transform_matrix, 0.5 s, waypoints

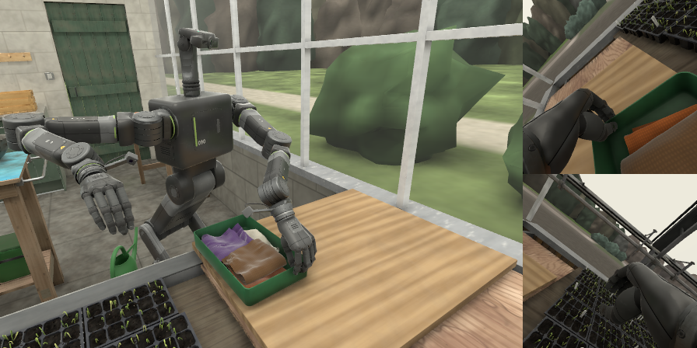R 384 -533 1058, 56 -12 -82, 80 -19 57, 30, tips 15 24 124, 21 69 126, 4 69 126, -12 70 122, -27 72 109. L 586 -192 823, 7 -2 -100, -94 33 -7, 0, tips 15 -40 124, 21 -54 125, 4 -55 124, -13 -54 121, -28 -54 109. Base. Camera 963 -796 1379, -58 73 -36, 79 61 -4
right matrix: 0.219 0.797 0.562 0.384 0.976 -0.186 -0.116 -0.533 0.012 0.574 -0.819 1.058; gripper: 0.030; thumb: 0.015 0.024 0.124; index: 0.021 0.069 0.126; middle: 0.004 0.069 0.126; ring: -0.012 0.070 0.122; little: -0.027 0.072 0.109
left matrix: -0.332 -0.941 0.068 0.586 -0.943 0.332 -0.021 -0.192 -0.003 -0.071 -0.997 0.823; gripper: 0.000; thumb: 0.015 -0.040 0.124; index: 0.021 -0.054 0.125; middle: 0.004 -0.055 0.124; ring: -0.013 -0.054 0.121; little: -0.028 -0.054 0.109
base: 0.000 0.000 0.000

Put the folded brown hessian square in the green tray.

right matrix: 0.209 0.797 0.566 0.383 0.978 -0.177 -0.113 -0.533 0.010 0.577 -0.816 1.058
left matrix: -0.340 -0.938 0.067 0.578 -0.940 0.339 -0.021 -0.196 -0.003 -0.070 -0.998 0.824; thumb: 0.016 -0.054 0.119; index: 0.021 -0.048 0.123; middle: 0.004 -0.053 0.124; ring: -0.012 -0.054 0.121; little: -0.027 -0.053 0.109
